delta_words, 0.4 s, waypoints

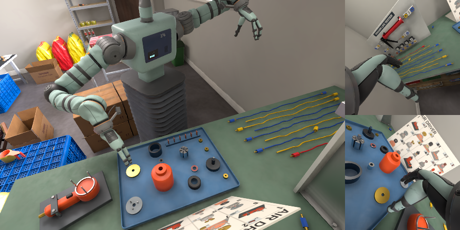R -233 499 387, 1 100 0, 61 0 -80, 72, tips 13 -3 105, 20 80 105, 5 83 105. L 309 246 813, 0 100 0, -68 0 74, 81, tips 13 10 103, 18 -89 104, 3 -90 105. Base. Camera 609, -6 64 77, 100 10 0

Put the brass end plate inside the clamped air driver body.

R right 1 down 63 tipaway 0 close 4t500501499i500501500m500498500 L right 0 B500500500
